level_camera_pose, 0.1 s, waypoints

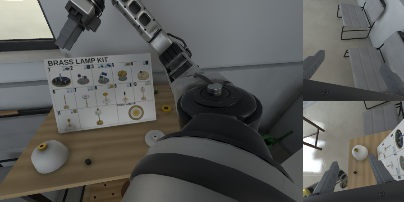R -242 94 380, -56 69 -47, -34 32 88, 60. L -641 104 -116, -75 64 14, 19 0 98, 110. Base. Head -65 38. Camera 1242, 0 62 79, 100 0 0
R439524345444569453466532588060 L340526221425564514519500598110 B500500500 E500500

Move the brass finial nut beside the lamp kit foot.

R444526369443567454477541588060 L340526221425564515519500598110 E502500
